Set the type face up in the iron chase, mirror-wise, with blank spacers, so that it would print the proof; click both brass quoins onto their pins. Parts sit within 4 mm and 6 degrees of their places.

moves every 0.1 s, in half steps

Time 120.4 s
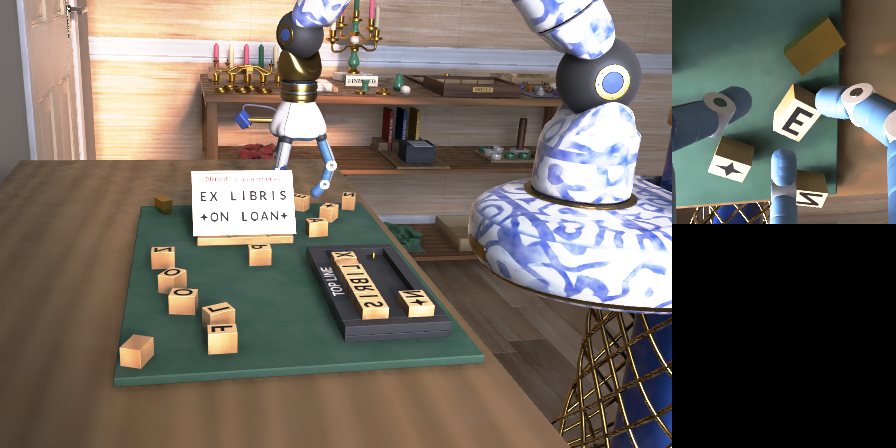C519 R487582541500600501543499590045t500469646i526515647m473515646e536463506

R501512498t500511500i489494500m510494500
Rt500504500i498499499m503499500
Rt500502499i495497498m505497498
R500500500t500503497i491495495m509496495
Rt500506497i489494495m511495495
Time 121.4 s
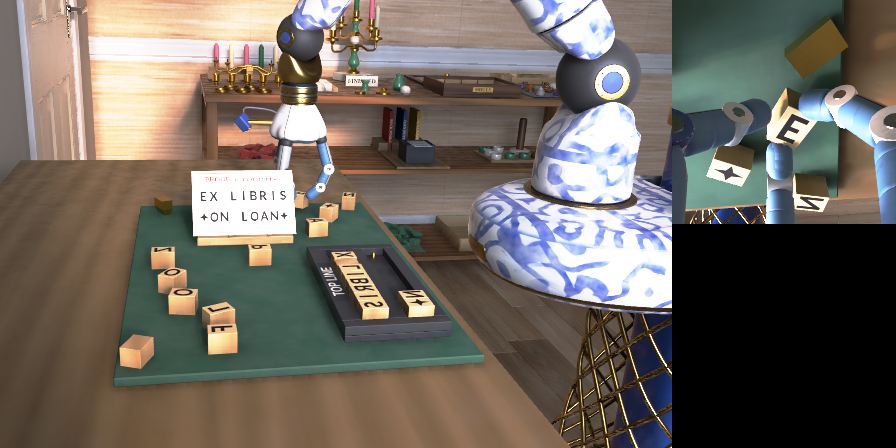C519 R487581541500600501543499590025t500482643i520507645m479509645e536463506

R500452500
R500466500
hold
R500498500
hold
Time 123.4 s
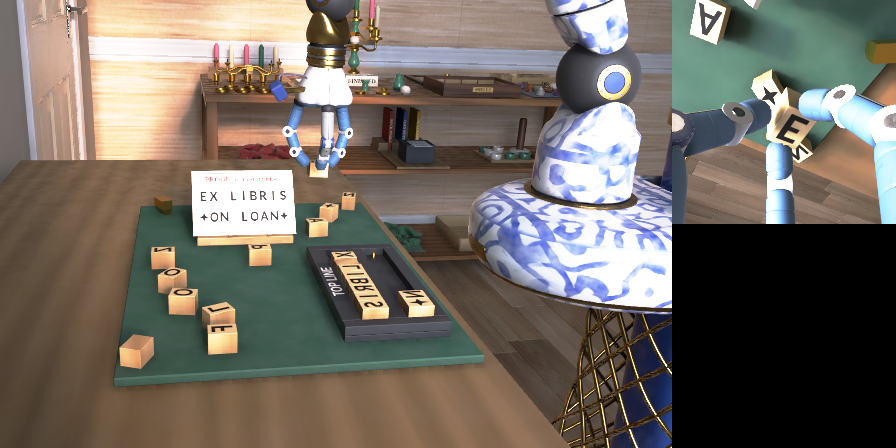C519 R497565530497600502472497596025t500482643i520507645m479509645e556450504

R521492460499424502500
R518494460499424502500
R518496460499422502500
R515500461499422502500
R515502461499422502500
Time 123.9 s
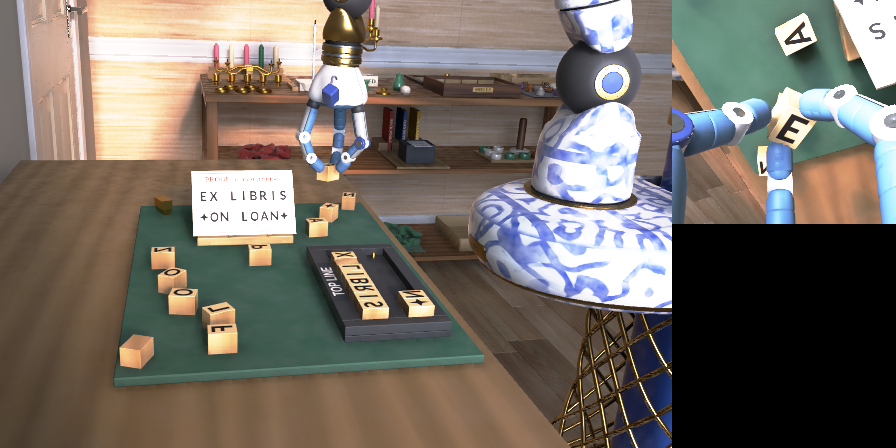C519 R502564519495600499417497556025t500482643i520507645m479509645e563446505

R514502459499422502500
R511504459497422500500
R511506459497422500500
R510508461497422500500
R508506460496422502500
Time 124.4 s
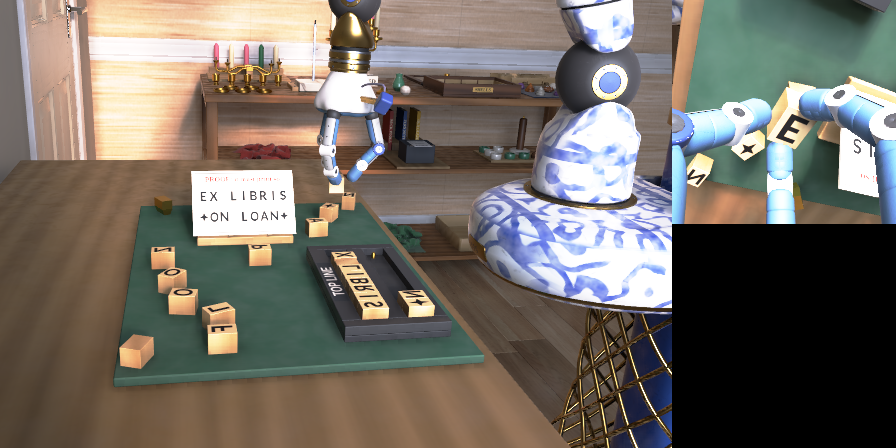C519 R505566508497600494401496488025t500482643i520507645m479509645e565446505

R507508458497424500500
R507510458497424500500
R507512456496422499500
R504512456496422499500
R502512454497422500500
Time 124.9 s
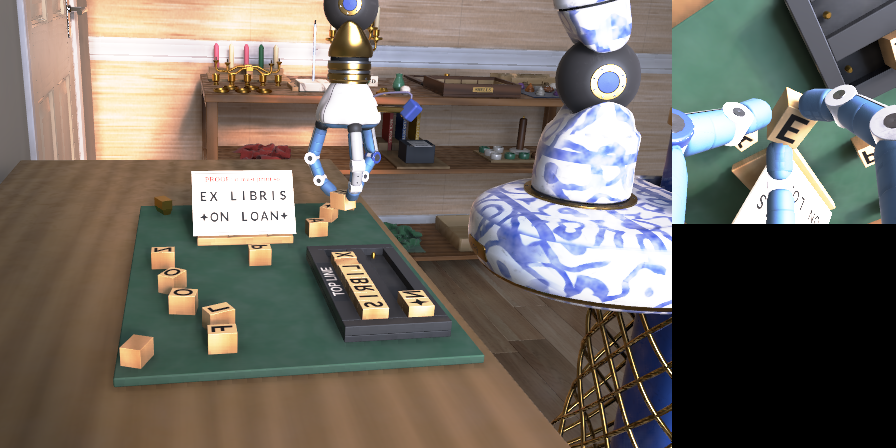C519 R506568497503600491431495428025t500482643i520507645m479509645e561447505

R501512453498422499500
R499514452498424499500
R495516451497424497500
R492514451497432497500
R491514455498440499500
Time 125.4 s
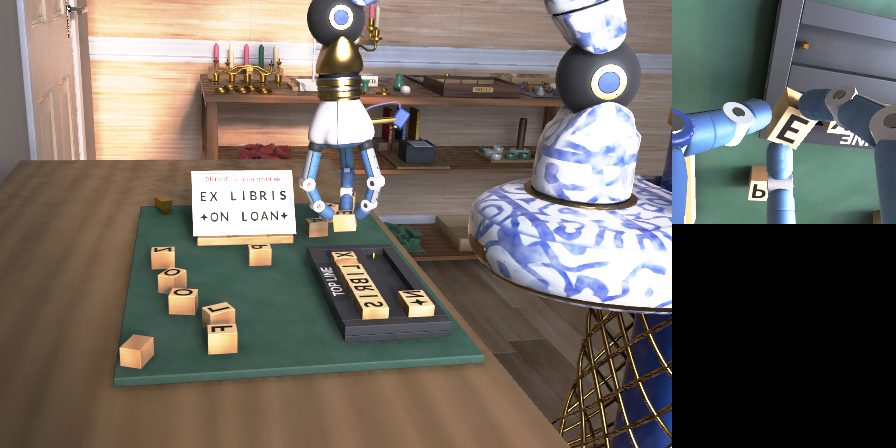C519 R506572484510599494492495400025t500482643i520507645m479509645e554451503

R492512464499456502500
R491508474499470502500
R495502488500486500500
hold
R500500500500500500500
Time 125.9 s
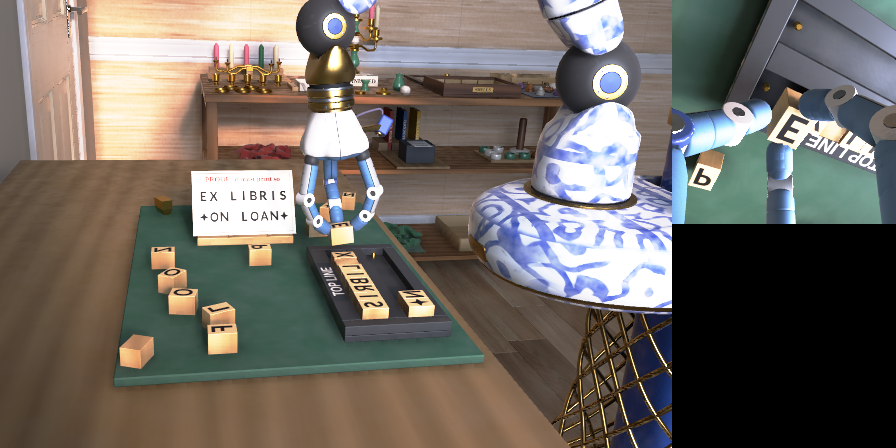C519 R504574479511599496516495402025t500482643i520507645m479509645e550453502

hold
hold
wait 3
R501512498497500500500
R503526497494500500500
R500526497
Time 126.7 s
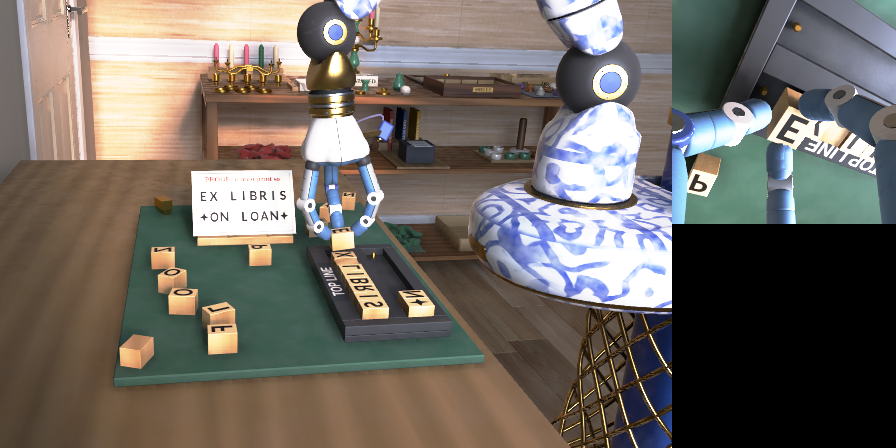C519 R504577478511599494516493402025t500482643i520507645m479509645e548454502

R500518497
R500510500499500507500
R500504500497500513500
R502500501497500516500
R504502501497500516500
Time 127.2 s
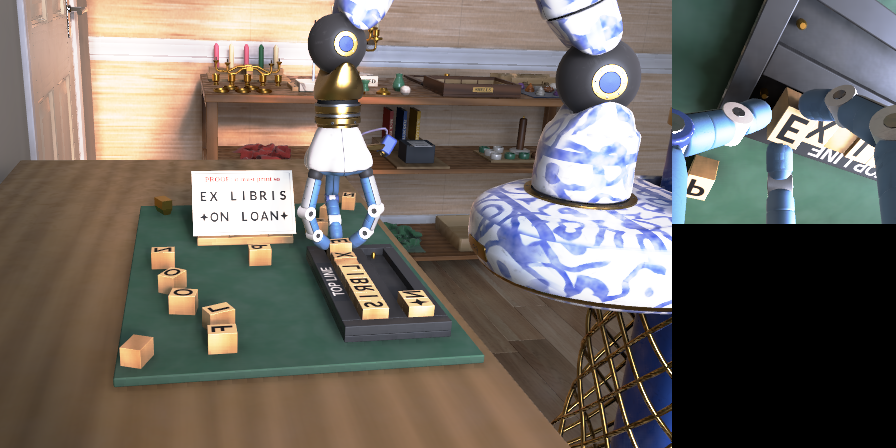C519 R504580478504600492517492402025t500482643i520507645m479509645e549453503

R504506501
R503508500499500504500
R503510497
R504508493
hold
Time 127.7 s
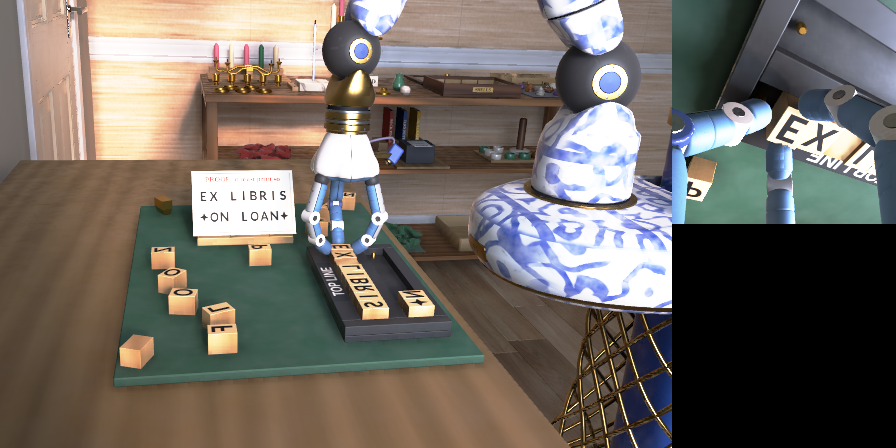C519 R505582477499600491517492402025t500482643i520507645m479508645e549453502

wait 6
Ri491499497m510498497
Rt500498501i493500498m508499498
Rt500494502i499503500m502503500
Rt500490503i505506501m497505501
Rt500491502i506507501m496506501
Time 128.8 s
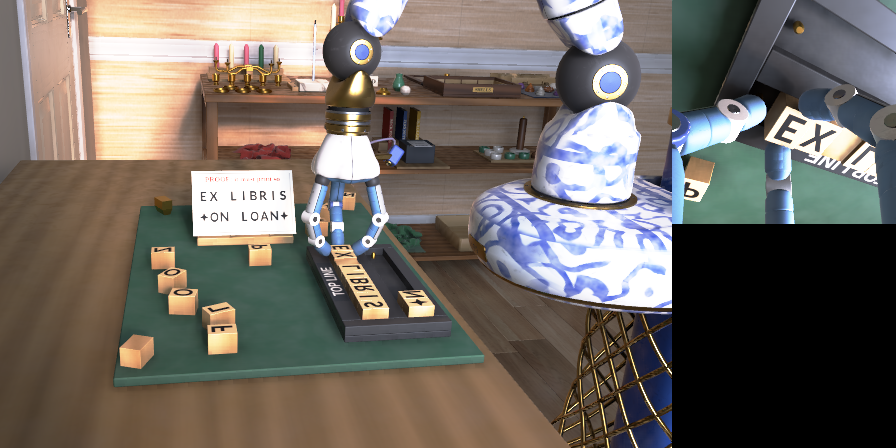C519 R505582477499600491517492402031t500477645i521508645m477509646e549453502

Ri505507501m497506501
Ri502504501
R500496500m500502500
R500492500
R500480500
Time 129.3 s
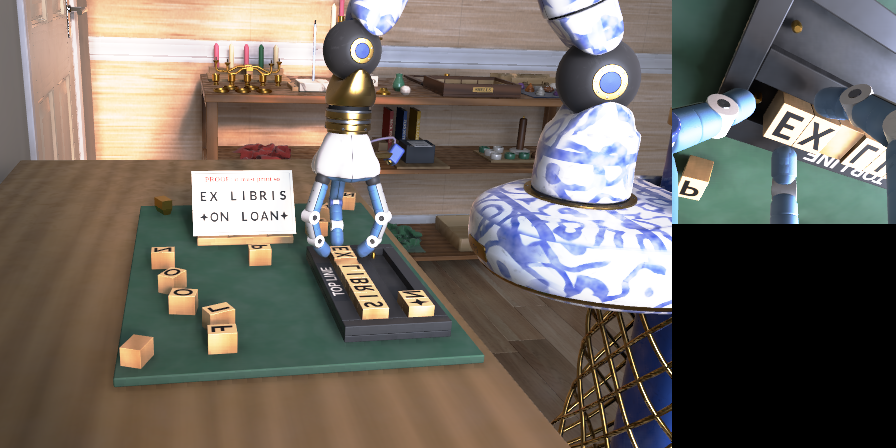C519 R505581477499600491517492402042t500471646i526515647m475515647e550453502

R499468502i499499500m501499500
R511468515501512498500i498499499
R527474536503532500500t500504499i494496498m506496498
R531482553503550500500t500502500i498499500m502499500
R523486559504562498500i498499500m502499500
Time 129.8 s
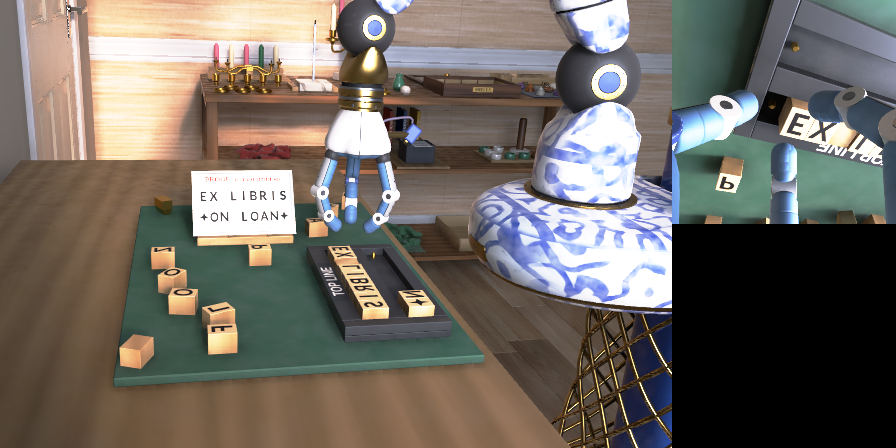C519 R509574483497600493498493400035t500474646i522513646m479512646e559448503

R512490560504568495500t500499501i502501501m499501501
R503492558504568495500t500501500i499499500m501499500
R497496556504570495500t500500501i501500500m499500500
R490498555505570497500t500501500
R483500554504568498500i500500501
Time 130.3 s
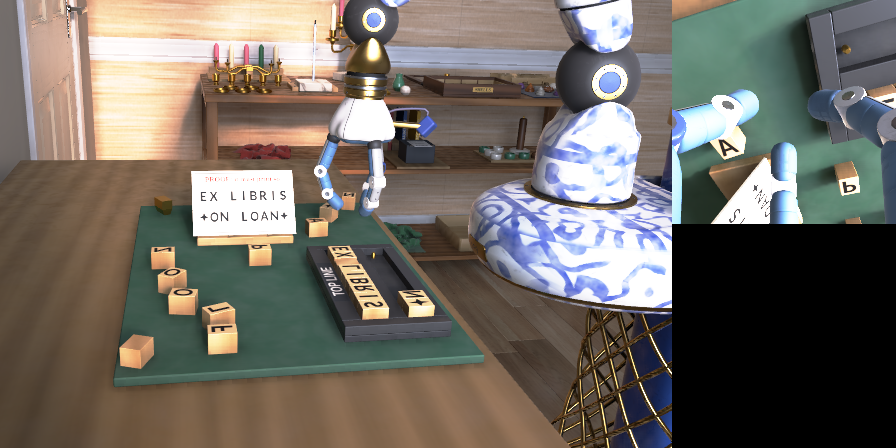C519 R510572499497600498439497421036t500474647i523513646m478512646e563447504

R477502554503568497500
R470504550501564496500
R465508544501556496500
R464508532503542497500
R469508524501528498500
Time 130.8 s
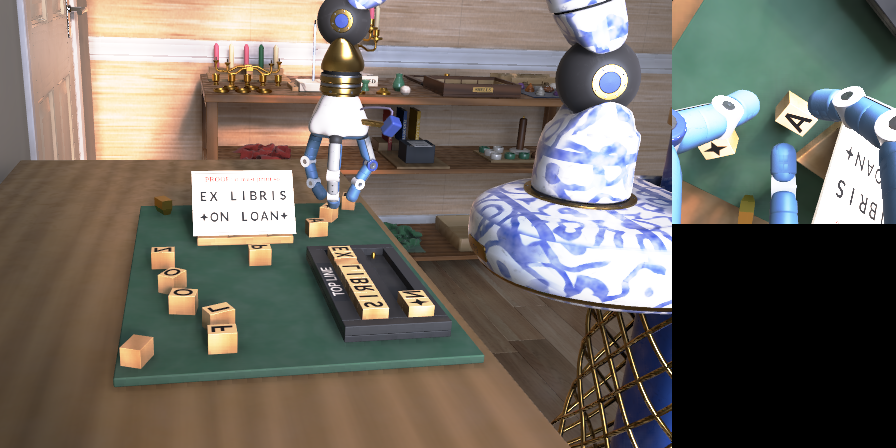C519 R502574511500600500407500462036t500474646i522513647m477513646e556450505

R478506513500516500500
hold
hold
hold
R500518500
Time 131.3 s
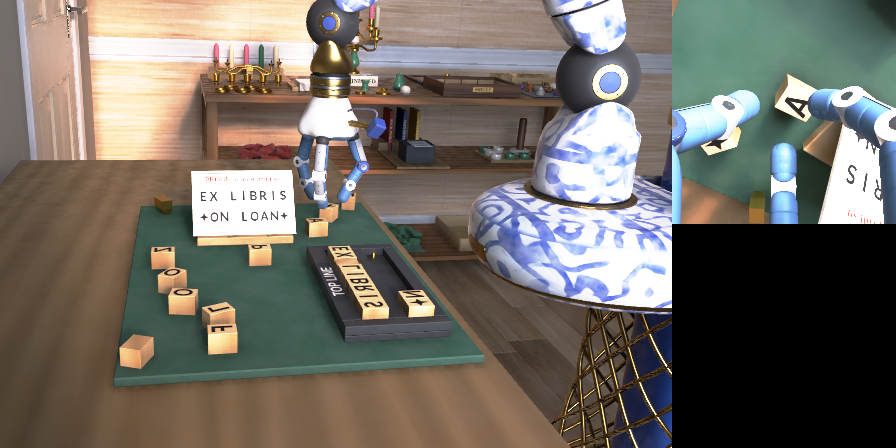C519 R500575512500600500405500469036t500474646i522513647m477513646e553451506

R500536500502498501500
R498540499
R498532499t500503500i496498499m502499500
R500522500499500502500t500508500i491495499m507497500
R502512501t500511500i493496499m510495500
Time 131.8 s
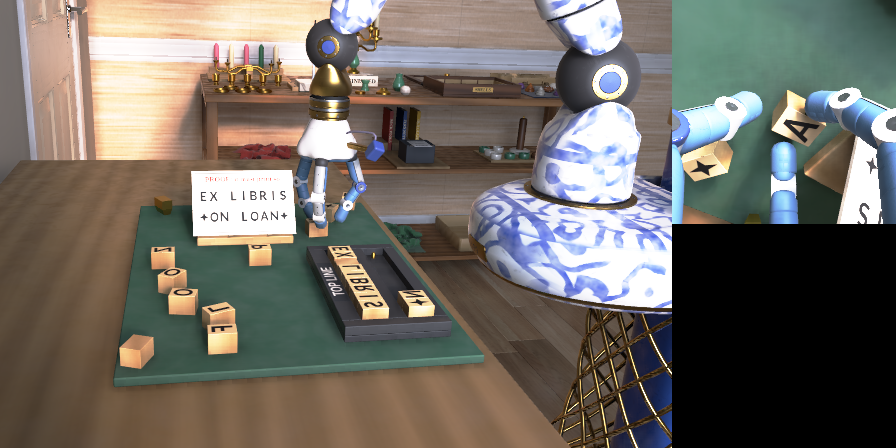C519 R499583512500600500405500468029t500477647i519511647m479512646e547454506

Rt500505500
R500502500t500505500i500501500m499501500
Rt500501499i495498498m504498497
Rt500504497i490496496m509496495
Rt500506496i487494494m512494494
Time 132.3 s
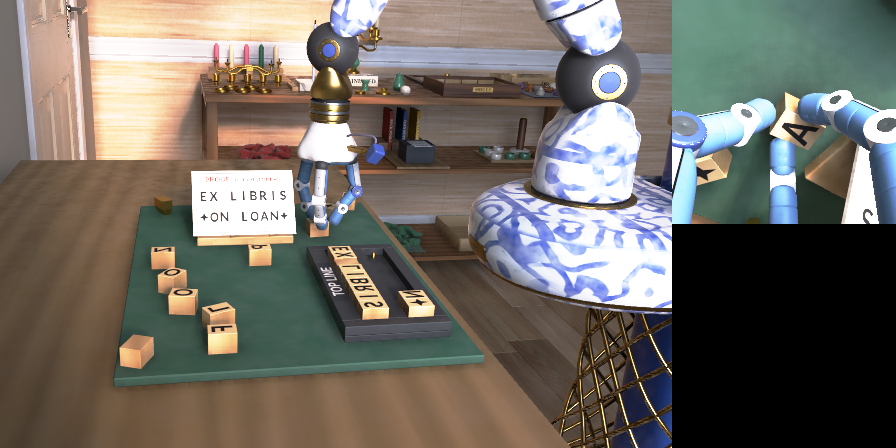C519 R499584512499600500405499468019t500486645i517508646m483509646e547455506

R500498500
R500488500t500503499
R500476500
R500460500
R500452500
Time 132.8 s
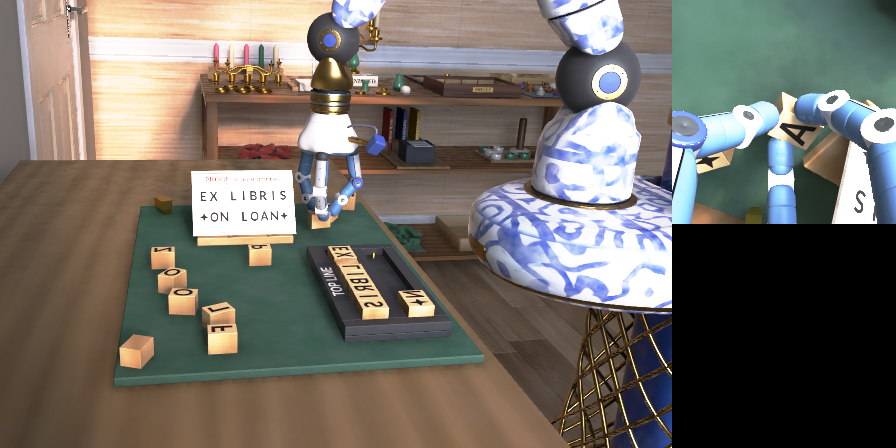C519 R499579512499600500405499468016t500488644i516507646m483507646e550452506

R500468500
R500488500
R500498500
hold
R501500498500498500500m512497495
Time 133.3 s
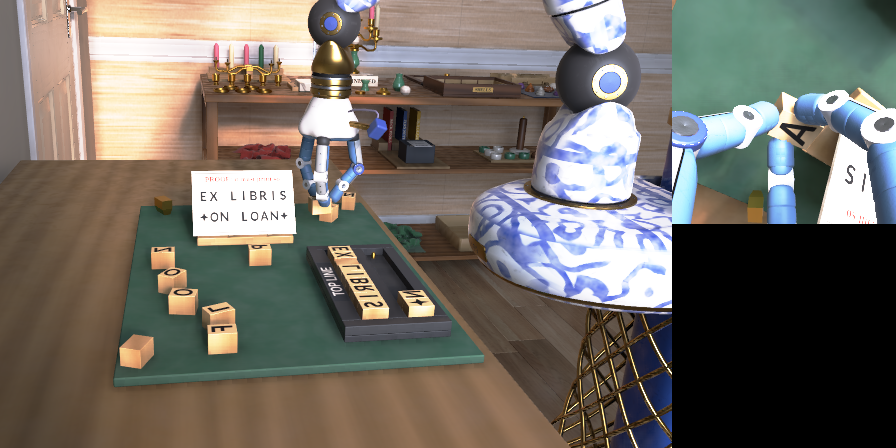C519 R500575512499600500405499468016t500488644i516507646m483507646e553451506

R508498491500490500500
R516496482500478500500
R525500474500464503500
R530510468499454504500
R530516468497454503500
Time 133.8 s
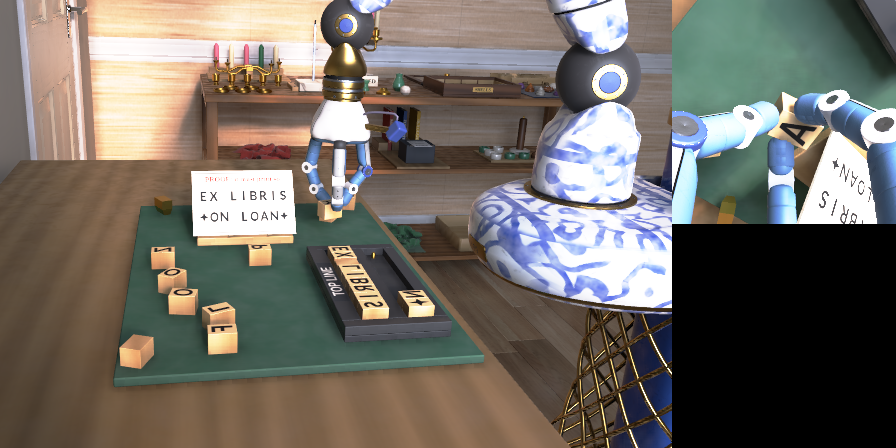C519 R504575507497600499415498447016t500488644i516507646m483507646e557449505

R529520469499458502500
R522520477499468502500i488497495
R517518483499478502500
R509520492497490500500
R503524497498496499500
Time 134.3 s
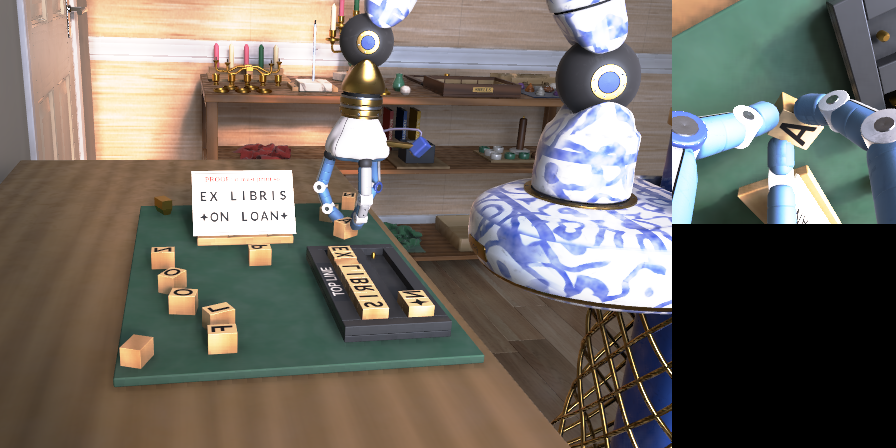C519 R509580502497600497432496427016t500488644i516507646m483507646e556450505

R500520500
R500514500
hold
R500502500
hold
hold
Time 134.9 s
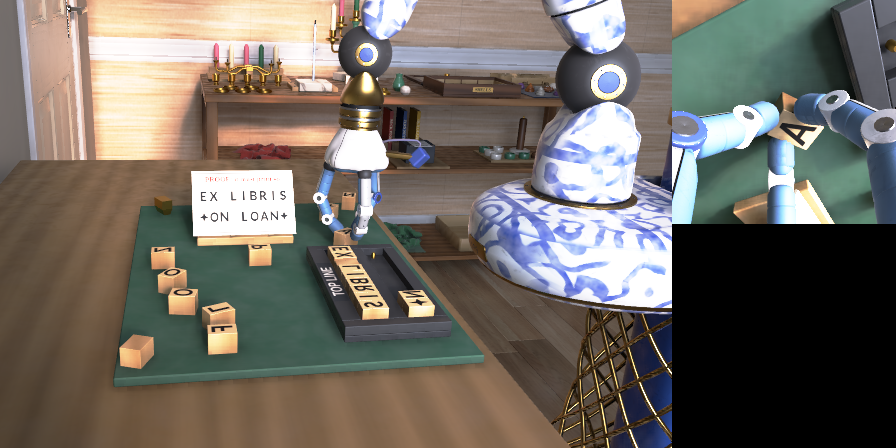C519 R509584502497600497432496427016t500488644i516507646m483507646e553451506

Rt500501499i494499498m506499498
Rt500499500i499500500m501500500
Ri501500500m499500500
Rt500498500i501501500m499501500
Rt500498500i502501500m498501500
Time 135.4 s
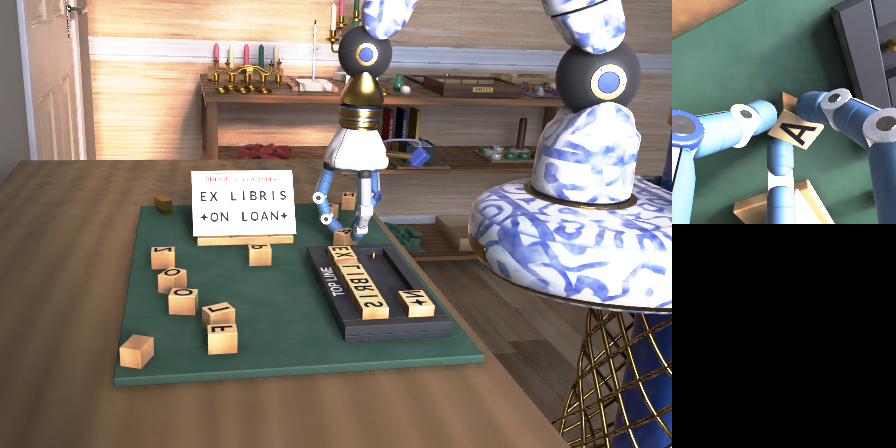C519 R509584502497600497432496427020t500486644i518507646m481508646e553451506

Rt500497500i502502500m498502500
Rt500492501i505504500m495504500
Rt500491502i504504500m497504500
Rm499503500
Rt500496501i501502500
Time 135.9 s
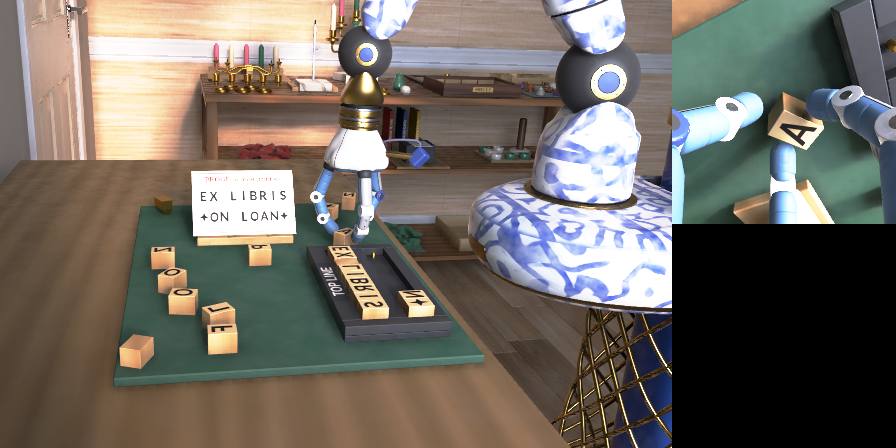C519 R509584502497600497432496427034t500476646i522512646m477512646e553451506

R500496500
R500492500i500501500
R500482500
R500466500
R500462500502512501500t500494500i505503500m495503500
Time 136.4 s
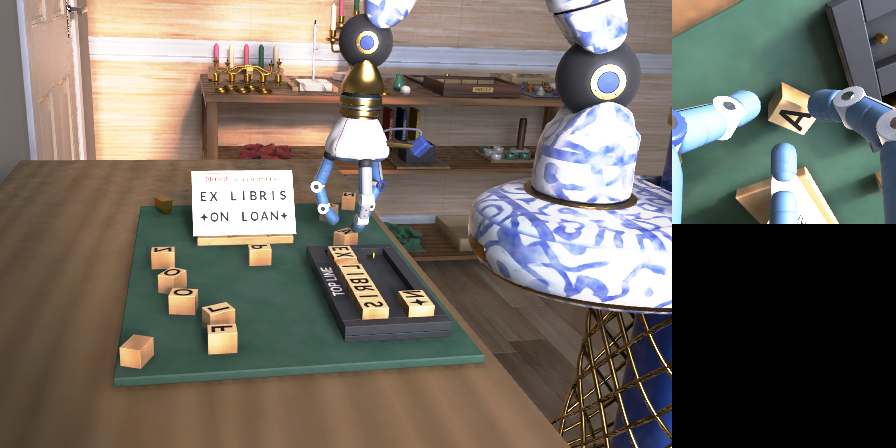C519 R509579502497600497431496427036t500474646i522513646m478513646e556449505

R501468498500532500500
R501478496501550498500t500496500
R500484494501564498500
R501488493500572497500
R500490494500574497500
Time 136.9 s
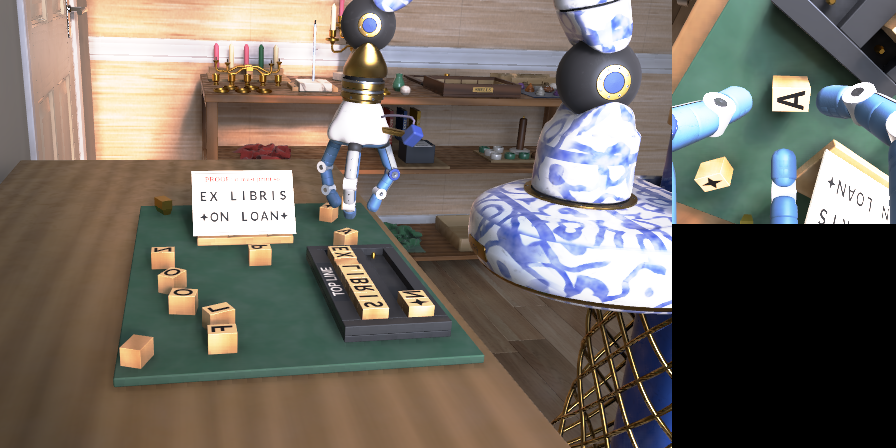C519 R509574500497600499404497471046t500469646i527515646m473515646e561447502

R500494494500574497500
R500496494500574497500
R501498496500574497500
R501500496500574497500
R502502494500570497500
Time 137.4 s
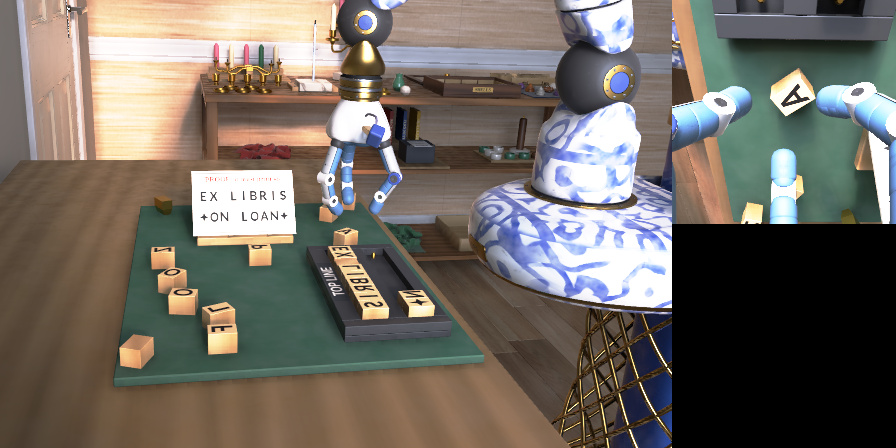C519 R509573499499600500407499537046t500469646i527515646m473516646e562447498

R500504494500564497500
R500506497500550500500
R500508497500536500500
R501506498500520500500
R501504498500508500500
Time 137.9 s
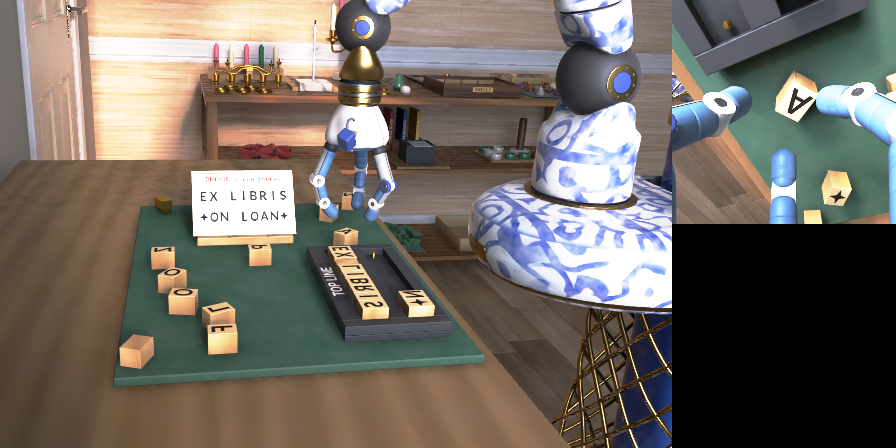C519 R509575498500600500425500566046t500469646i527515646m473516646e560448496

hold
hold
hold
R500516500
R498532499500502503500
R498540499
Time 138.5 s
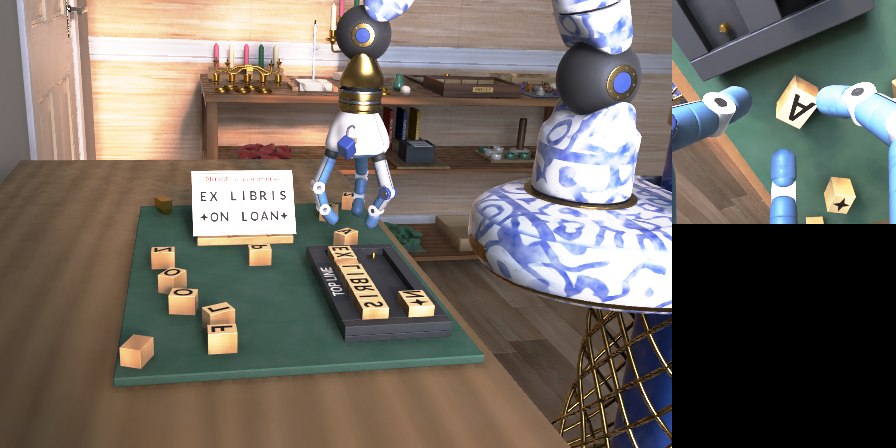C519 R510578498499600500425499567046t500469646i527515646m473516646e557449495

R500534500t500502500i498499500m502499500
R500522500t500508500i493496500m507496500
R500512500t500512500i490494500m510495500
Rt500508500i493496500m507496500
Rt500502499i496498498m504498498
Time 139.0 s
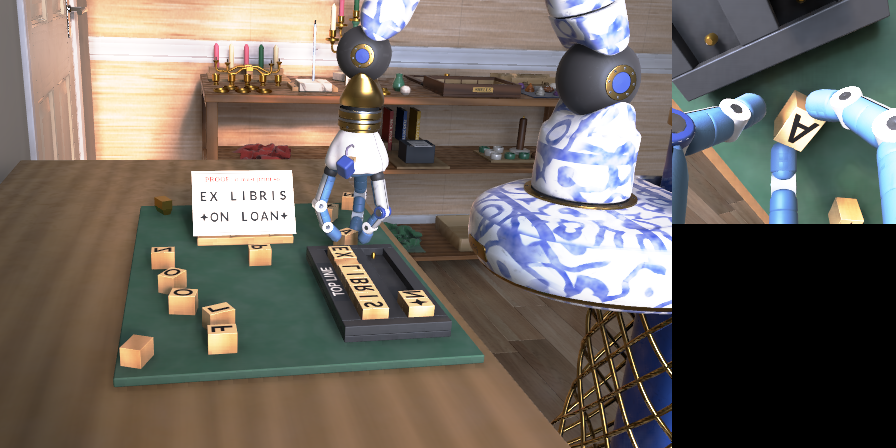C519 R509584498499600500426499567030t500480647i522511647m479512647e553451495

Rt500502498i492497496m507496496
Rt500504497i489495495m510495495
hold
R500498500i490497496
R500488500
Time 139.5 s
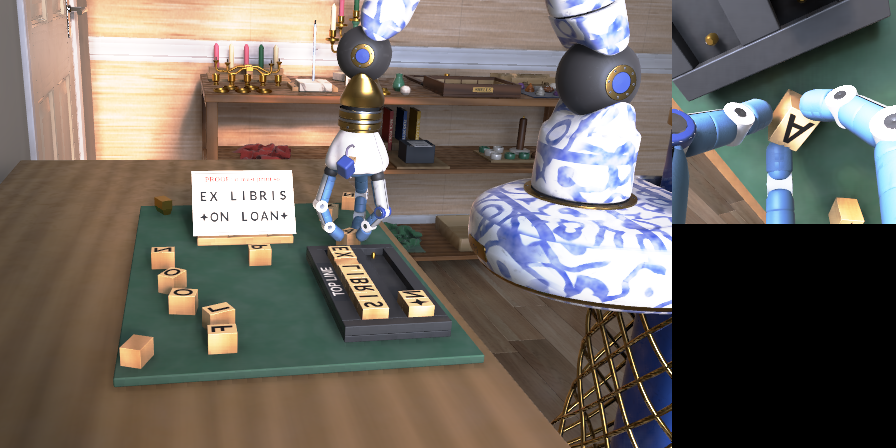C519 R510583498499600500426499567025t500483643i520508646m479508645e553451495

R500476500
R500460500
R500454500
R500468500
hold
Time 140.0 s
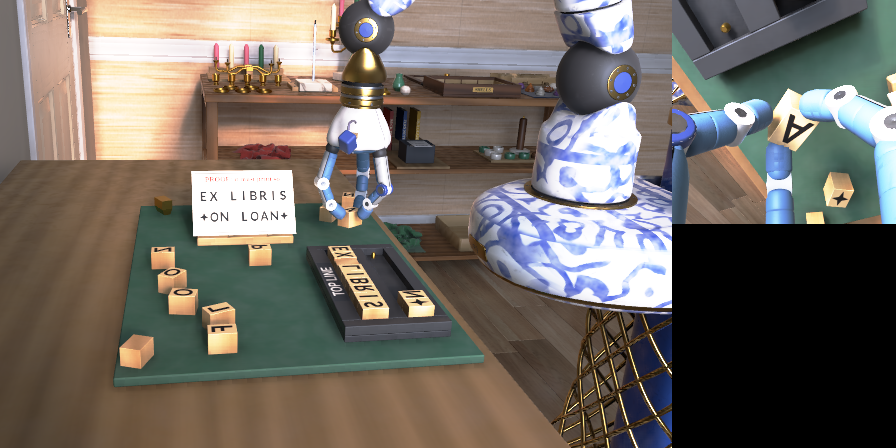C519 R510575498498600500426499567025t500483643i520508645m479508645e561448496

R499498502
hold
hold
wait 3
R500500497500498500500
R503496487500486500500
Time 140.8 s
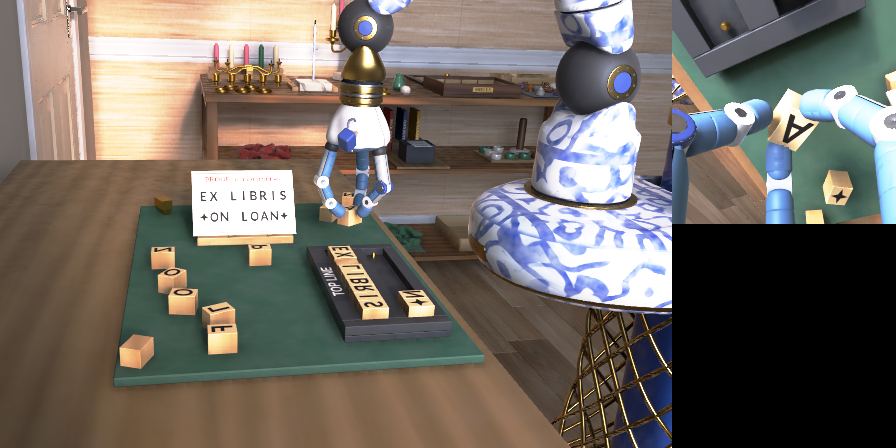C519 R510575498499600500425499567025t500483643i520508645m479508645e561448496

R507492477500472503500
R512490465497456503500
R512490458497442503500
R515492455497432503500
R515492452496428502500
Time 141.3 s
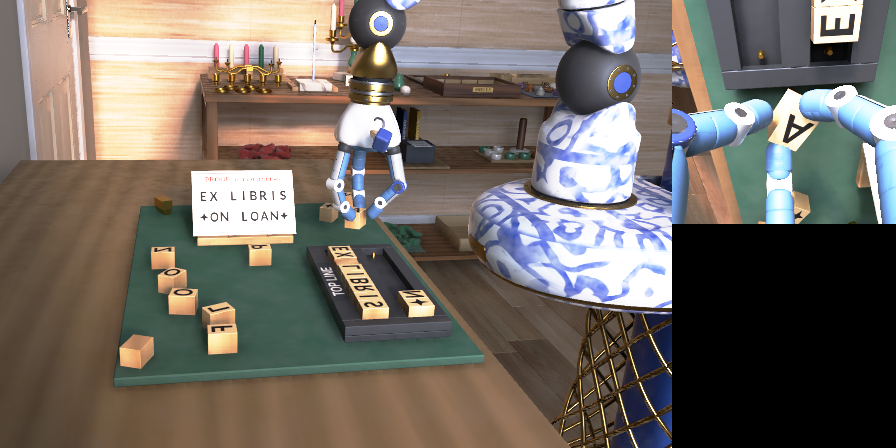C519 R512573489497600498405497530025t500483643i520508645m479508645e565446496

R515492452496426502500
R514496454496428502500
R514498456494428500500
R512498455496426499500
R512498455496426499500
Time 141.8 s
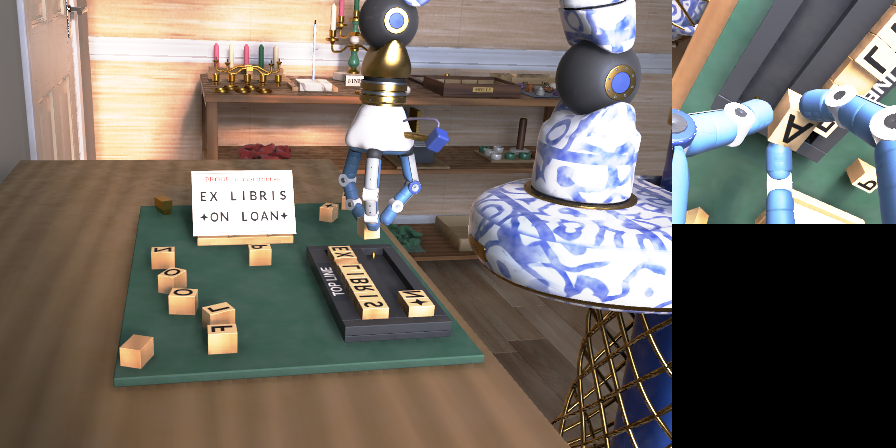C519 R516572477499600493406496465025t500483643i520508645m479508645e566446496

R514498454496426499500
R514500454496426499500
R512500455496426499500
R512500455494426498500
R514502454495426496500
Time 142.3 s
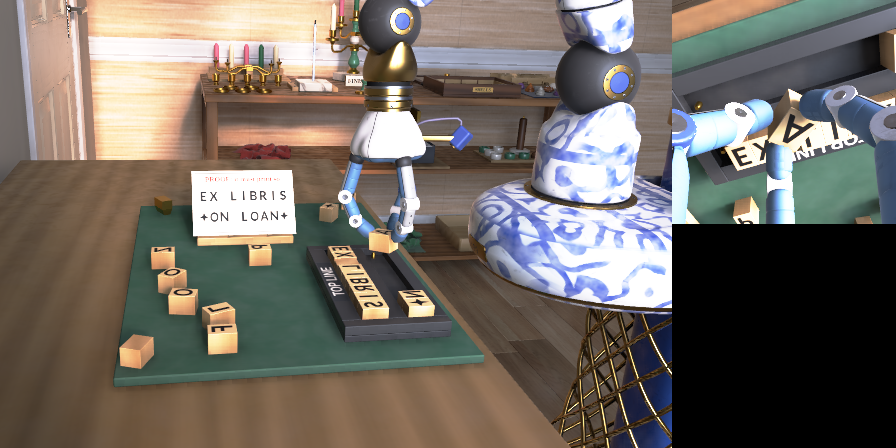C519 R519572465505599491448495414025t500483643i520508645m479508645e562447495

R513504451495426496500
R513506451497428497500
R514506454497434497500
R512508458497444497500
R509508468498458499500
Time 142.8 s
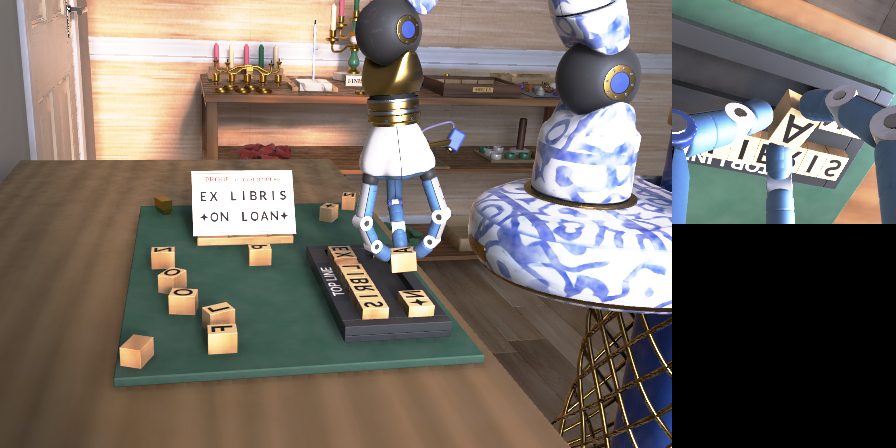C519 R523573452513599495507494400025t500483643i520508645m479508645e556451492

R505506478498472499500
R505504488498486499500
R501500496
hold
hold
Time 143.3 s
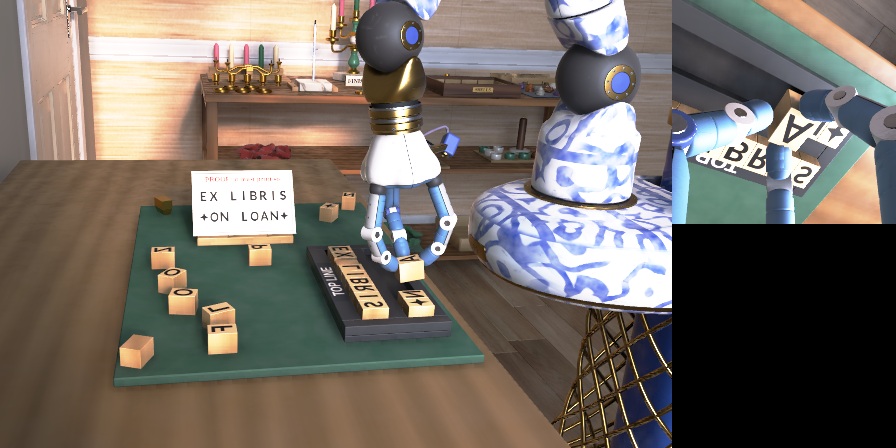C519 R524574449514599496521493402025t500483643i520508645m479508645e554452490

hold
R500500500
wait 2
R500514497
R500528494497500500500
R500530494
R501520498
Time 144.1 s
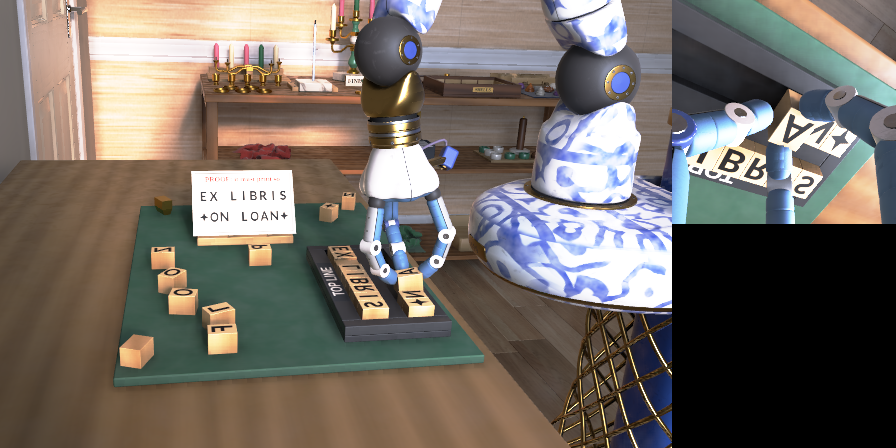C519 R523579448514599495520492402025t500483643i520508645m479508645e551454489

R500510500499500507500
R499504502498500514500
R502502501497500516500
R504502501497500516500
R504504501
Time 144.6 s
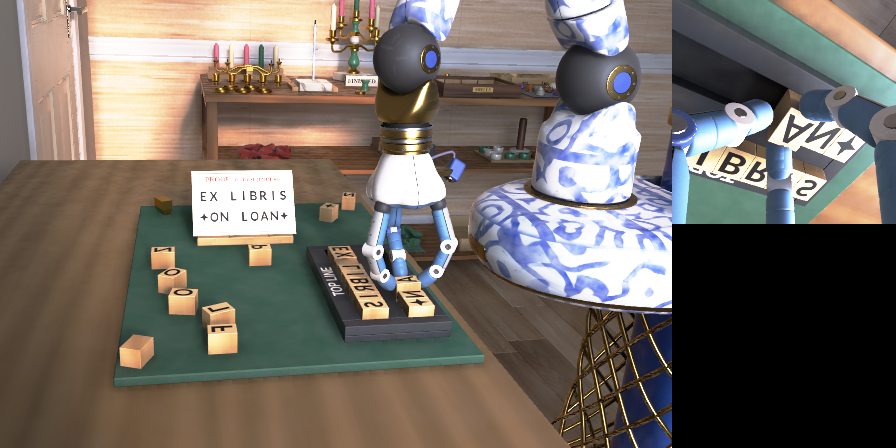C519 R523580448504600493521492403025t500483643i520508645m479508645e554452488

R504506498499500504500
R501508496
R502508494
hold
R501502498
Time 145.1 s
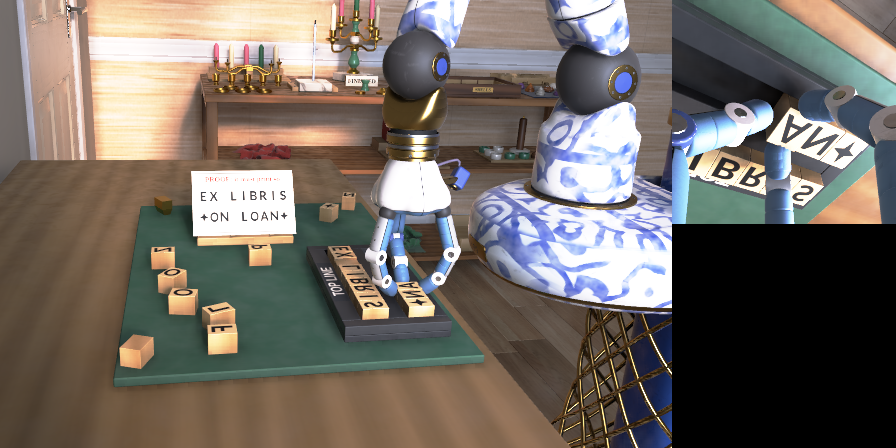C519 R524582448502600493521492403024t500483643i520507645m479507645e554453487

hold
hold
Ri491499497
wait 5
Ri492499497m509499497
Rt500496502i496501499m505501499
Rt500491503i502505501m499504501
Rt500488503i505507502m496506502
Ri505507501m496507501
